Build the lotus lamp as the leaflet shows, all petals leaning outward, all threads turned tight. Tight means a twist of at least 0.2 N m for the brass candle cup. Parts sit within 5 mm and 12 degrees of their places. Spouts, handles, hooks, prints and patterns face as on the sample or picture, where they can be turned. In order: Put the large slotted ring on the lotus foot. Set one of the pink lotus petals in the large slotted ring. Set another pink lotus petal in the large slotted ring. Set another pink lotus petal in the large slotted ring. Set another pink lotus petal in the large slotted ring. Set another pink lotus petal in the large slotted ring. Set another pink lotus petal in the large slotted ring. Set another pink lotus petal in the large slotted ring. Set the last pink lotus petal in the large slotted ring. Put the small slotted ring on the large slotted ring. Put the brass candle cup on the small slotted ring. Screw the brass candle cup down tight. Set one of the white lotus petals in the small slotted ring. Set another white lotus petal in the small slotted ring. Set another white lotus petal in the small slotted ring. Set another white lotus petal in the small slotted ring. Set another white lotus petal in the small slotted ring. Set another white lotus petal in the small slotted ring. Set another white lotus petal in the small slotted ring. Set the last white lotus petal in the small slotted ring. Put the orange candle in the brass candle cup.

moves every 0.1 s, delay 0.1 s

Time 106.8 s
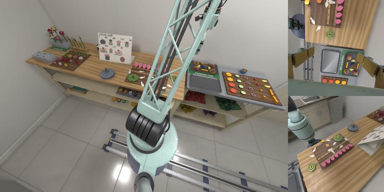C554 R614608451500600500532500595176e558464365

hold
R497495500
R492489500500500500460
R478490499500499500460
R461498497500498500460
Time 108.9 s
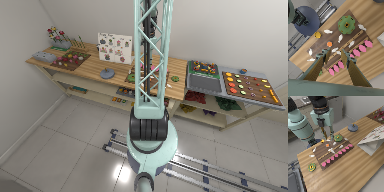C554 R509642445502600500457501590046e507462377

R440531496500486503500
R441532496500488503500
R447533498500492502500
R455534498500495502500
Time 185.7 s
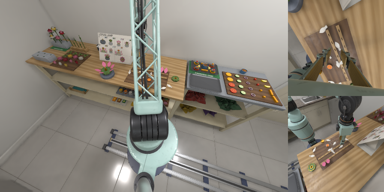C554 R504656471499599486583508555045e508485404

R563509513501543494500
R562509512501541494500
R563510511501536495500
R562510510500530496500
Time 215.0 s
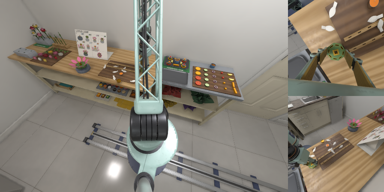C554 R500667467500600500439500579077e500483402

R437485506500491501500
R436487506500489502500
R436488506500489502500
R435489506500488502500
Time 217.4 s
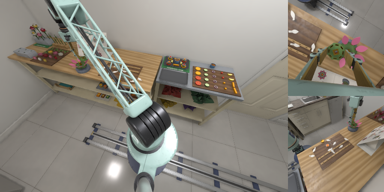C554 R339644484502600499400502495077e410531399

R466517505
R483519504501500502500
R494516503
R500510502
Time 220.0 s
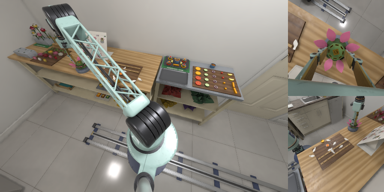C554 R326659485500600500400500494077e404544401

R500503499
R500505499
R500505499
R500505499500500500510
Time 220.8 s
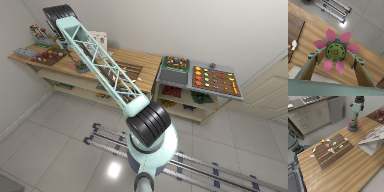C554 R326661485500600500400500494086e403545401

hold
R500498500
R500491500
R501482499
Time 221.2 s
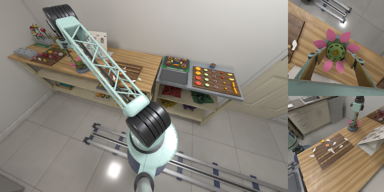C554 R326659485500600500400500494086e404544401

R509473496
R519471492500500500476
R532477486
R543488480499501500500
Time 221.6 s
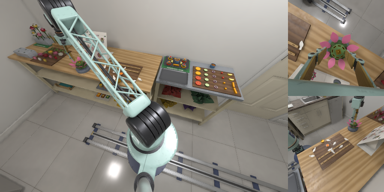C554 R336649480499600501400499494069e409529397

R552496476499502499500
R558499474499503499500
R560502472499504499500
R560504472498504499500
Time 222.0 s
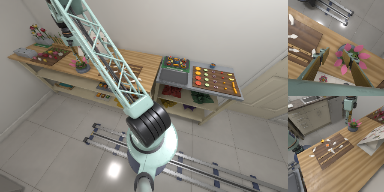C554 R356649471498600502400498498062e423505391

R560505472498504498500
R560506473498503498500
R561507472498503498500
R561507473498504498500
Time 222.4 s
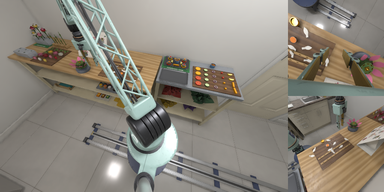C554 R382651458498600501400498503062e436489385

R559508473498504497500
R559509474498504497500
R559511474498504497500
R560511473498504498500
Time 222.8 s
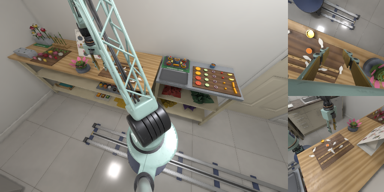C554 R407655447498600501400498509062e448480382

R559512473499503498500
R559515474499503498500
R552519477
R543522481498501498500
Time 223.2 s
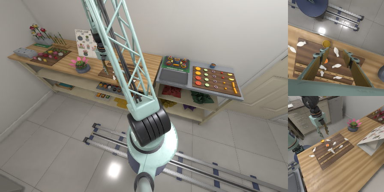C554 R431661435498600501401498513062e459474382

R528523488
R514520494
R504513499
R501505500
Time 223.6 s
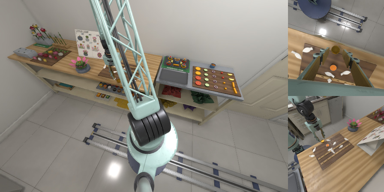C554 R439669431499600500401499514062e461477386

hold
hold
hold
hold
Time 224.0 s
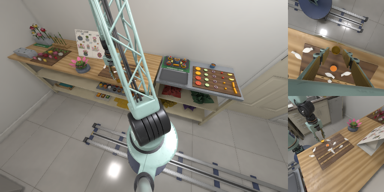C554 R439669432500600500401500514062e461478386

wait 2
R500506500
R500512500
R500516501
R500515501
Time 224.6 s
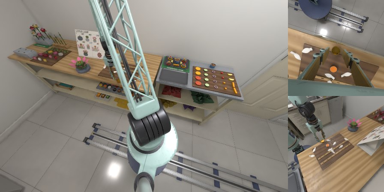C554 R439672431500600499401500514062e459481389

R500513500
R500511500
hold
R500502500500500500460
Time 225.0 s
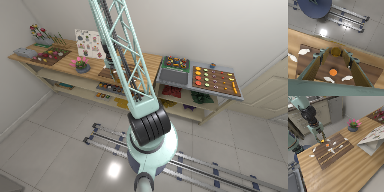C554 R439678432500600499401500514062e458484392

R500499500500500500460
R500500500500500500460
R500500500500500500460
R500500500501500500460
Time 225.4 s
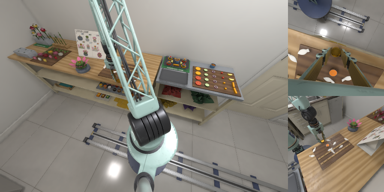C554 R439678432500600499401500514044e458484392

R500500500501500500490
R500500500500500500490
R500500500499500500490
R500499500
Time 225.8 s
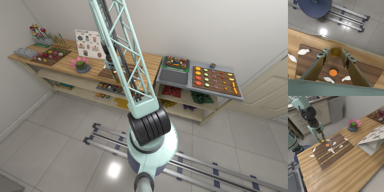C554 R439678432500600500401500514044e458484392

R500492500
R498484501
R491475504
R481472508
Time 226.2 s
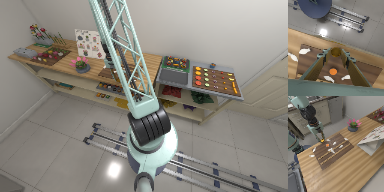C554 R438673432500600500401500514044e459480388

R466471516500499500500
R454475521500497500500
R447479525500495500500
R444481526500495501500
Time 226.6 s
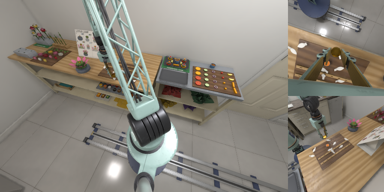C554 R423662439501600499401501511044e453479384

R443483526501494502500
R444485526501494502500
R444486526501494502500
R444487526501494502500
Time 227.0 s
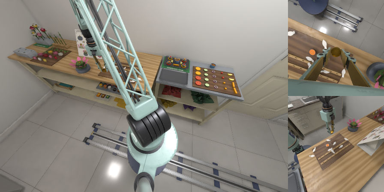C554 R400654450502600499400502502044e442485385

R443487526502494502500
R443488526502494502500
R443488527501494502500
R443489527501494502500
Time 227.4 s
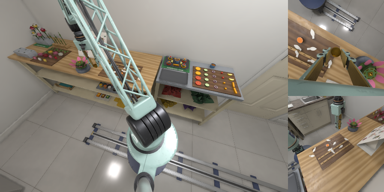C554 R376649461502600499400502494044e431495388

R443490527501494502500
R443491527502494502500
R443492527502494503500
R444494526502495503500
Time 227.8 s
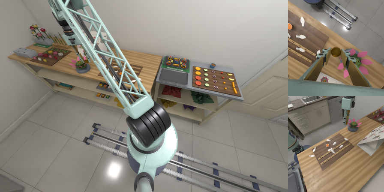C554 R353644473502600498401502485044e418512393

R447498525502496502500
R451502523501497502500
R462510519
R473518514
